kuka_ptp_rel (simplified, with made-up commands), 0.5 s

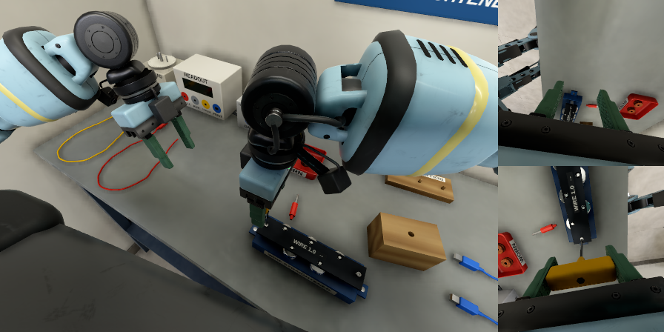R joints 120 3 -88 100 -85 92 -165, 380 68 150, 2 -1 -100, -99 13 -2, 75. L joints 86 63 -47 117 102 -98 -47, 417 273 158, -7 -33 -94, 98 -17 -1, 54. Torso joints 428. Base. Camera 175 28 483, 61 23 -76, 36 -93 0

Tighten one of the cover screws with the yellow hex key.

R: PTP_REL {A1 -0.72, A2 0.06, A3 -0.74, A4 0.28, A5 -0.86, A6 -0.64, A7 -0.35}
R: GRIP(64.0)
L: PTP_REL {A1 0.00, A2 -0.01, A3 -0.01, A4 -0.06, A5 -0.01, A6 0.00, A7 -0.05}
